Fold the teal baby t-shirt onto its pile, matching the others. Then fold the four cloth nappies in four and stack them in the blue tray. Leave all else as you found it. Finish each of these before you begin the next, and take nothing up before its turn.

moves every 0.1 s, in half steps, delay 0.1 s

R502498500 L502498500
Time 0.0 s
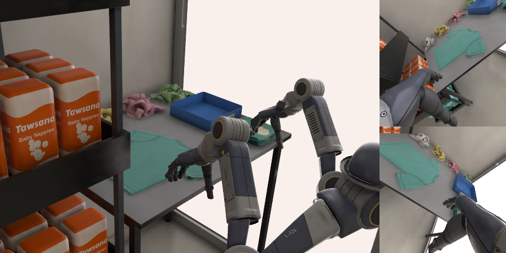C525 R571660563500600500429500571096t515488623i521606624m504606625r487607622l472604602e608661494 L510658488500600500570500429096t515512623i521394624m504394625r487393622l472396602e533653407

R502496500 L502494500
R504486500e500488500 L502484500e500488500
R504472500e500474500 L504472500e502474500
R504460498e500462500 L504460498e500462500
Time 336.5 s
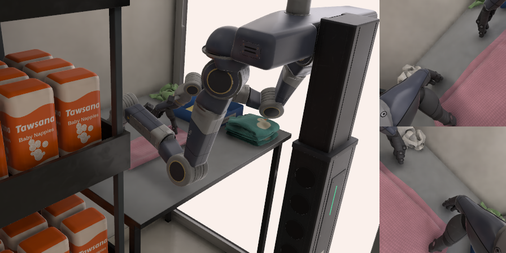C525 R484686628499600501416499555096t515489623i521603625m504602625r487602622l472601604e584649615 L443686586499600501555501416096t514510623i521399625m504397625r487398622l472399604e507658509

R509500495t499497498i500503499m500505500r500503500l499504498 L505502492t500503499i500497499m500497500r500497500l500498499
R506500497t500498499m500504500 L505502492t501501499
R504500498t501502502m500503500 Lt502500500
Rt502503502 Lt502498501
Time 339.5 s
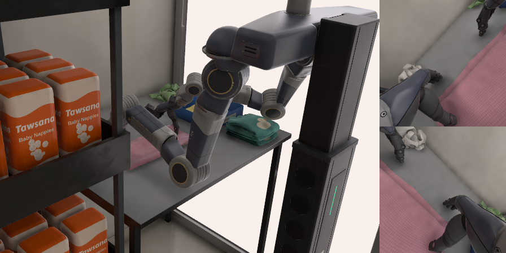C525 R485686627499600500416499555096t516492623i521606624m504606625r487607622l471605602e585650614 L444686584499600501555502416096t516509623i521394624m504394626r488393622l472395602e508658508

R504490496m500493500 L504492496m499506499
R507482493t499507502m500494500r500495500 L507484495498500500500t499492502i500509501m500505500r500505500
R507478493500500498500t500504500i500495500m500495500r500495500l500496502 L507478493t500496501m501506501r500504500l500504502
R509480493t500505501i500497501m500499501r500493500l500495503 L509478493t500495501i500504501m501502501r500508500l500506503
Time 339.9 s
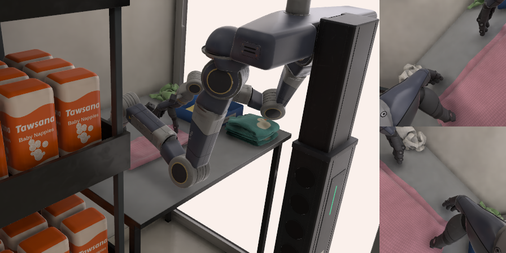C525 R486684627500600500416500555087t515497625i521600625m504599625r487601622l472601604e586650614 L445684583499600500555500416086t515502625i521402625m503400625r488399622l472400604e508658508

R505486492t500498499i500499500m500499500r500498500l500498501 L507486495500500498500t500502499m500501500r500504500l500503502
R503496494t500503500i500493500m500495500r500495500 L506496497t500494499i500506500m500508500r500506500l500499500
R503498494t500502499i500490499m500490499r500495500l500494503 L504498496t500494499i500504500m500510500r500504500l501505502
R503498494498500500500t500508500i500490500m500488500r500490500l500493503 L506498497t500492500i500508500m500512500r500510500l501508503
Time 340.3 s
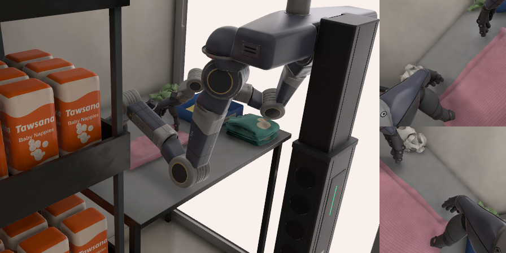C525 R487681625500600500416500555079t515500625i521593626m504595625r487595622l472598606e585649615 L446682582500600500555500416077t515499624i521408626m504406626r488406622l472402606e508658508

R503498494t500504500i499500500m500499500r500494500l500493503 L506496497t500495500i500504500m500505500r500504500l501510503
R503498494t500511500i500497500m500498500r500493500l500493501 L506498499498500500500t500495500i500509500m500505500r500508500l500508501
R503498494t500503500i500496500m500495500l500494501 L506498499t500496500i500504500m500505500r500504500l500505500
R503498494t500510500i500489500m500488500r500490500l500490500 L506498499t500491500i500508500m500505500r500510500l500504500
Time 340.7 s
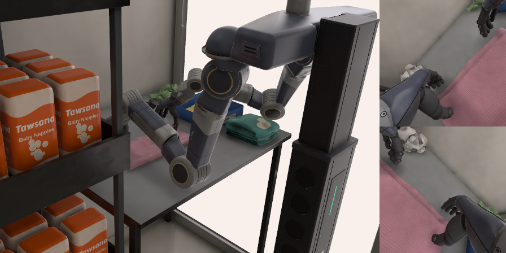C525 R487681624501600499416501555064t515509625i521587626m504588625r487586622l473587609e585650614 L447681582501600499555499416061t515492624i521415626m504415626r488414622l473415609e509659508

R503496494500500498500t500501500i500499500m500499500r500496500l500497500 L506498497t500496500i500504500m500505500r500505500l500505500
R503496494t500508500i500497500m500501500r500496500l500498500 L506496497t500492500i500510500m500505500r500509500l500505500
R503498494t500502500i500495500m500495500r500496500l500497500 L506496497t500497500i500505500m500506500r500505500l500504500
R503498494t500510500i500488500m500488500r500489500l500489500 L506498499t500491500i500506500m500510500r500505500l500505500
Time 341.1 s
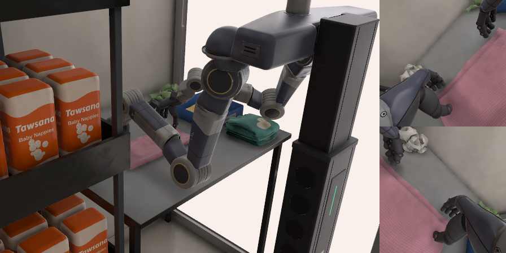C525 R487681623501600499416502555053t515515625i521582626m504583625r487580622l472582609e585649614 L448681582501600499555499416046t515484624i521424626m504422626r488423622l473420609e509659508

R503498494t500510500i500488500m500488500r500490500l500489500 L506498499t500491500i500506500m500506500r500506500l500505500
R502500496t500504499i500498499m500500499r500496500l500496500 L506500499498500500500t500496500i500506500m500506500l500505500
R502508496t501510498i500495499m500498499r500497500l500498500 L504506498t500496500i500505500r499505500l500505500
R502514498498500500500t500503500i500497500m500496500 L502514498t500497499i500503499m500503499
